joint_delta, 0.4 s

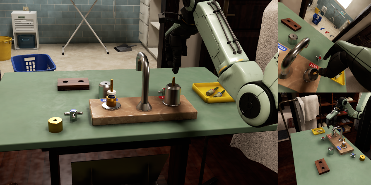R joints 6 20 111 -12 -96 12, 653 -114 956, -1 0 -100, 92 -40 -1, 23, tips 20 27 149, 20 85 150, 8 53 90, -13 48 80. Torso joints 645. Base. Camera -119 558 1278, 76 -53 -39, -56 -83 4

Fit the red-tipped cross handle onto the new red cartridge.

R601567372752553171497t500504499i500495499m499500499r500500499 B500500500
